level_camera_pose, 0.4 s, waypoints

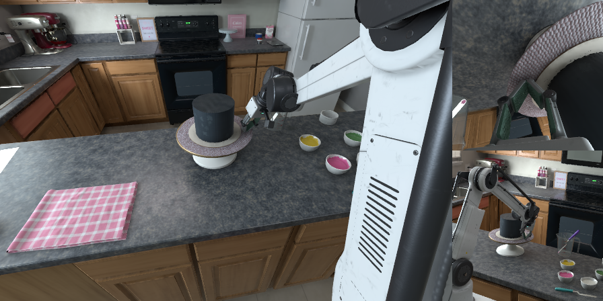R 79 472 691, -33 91 25, -88 -21 -42, 0. Base. Camera 614, 0 65 76, 100 0 0
R520618423467591525412479458000 B500500500

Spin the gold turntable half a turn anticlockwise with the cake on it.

R518619438460589521415472455000
